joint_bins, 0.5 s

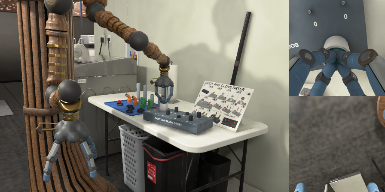R joints 5 -5 50 112 4 -109 -119, 301 -601 91, 0 0 -100, 42 91 0, 195, tips 0 -110 179, 109 0 179, 0 109 179, -109 0 179. L joints -40 69 117 110 -59 -73 -80, 533 386 136, 2 1 -100, -100 0 -2, 7, tips 0 13 179, 14 0 179, 1 -14 178, -13 0 178. Torso joints 494. Base. Camera 720 -1439 547, -17 96 -20, 98 18 2

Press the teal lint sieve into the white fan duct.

128 128 128 128 128 128 128 255 128 128 128 128 128 128 128 128 128 128 128 128 128 127 129 127 129 129 129 19 128 134 130 137 128 131 127 119 131 120 128 131 128 128 128 128
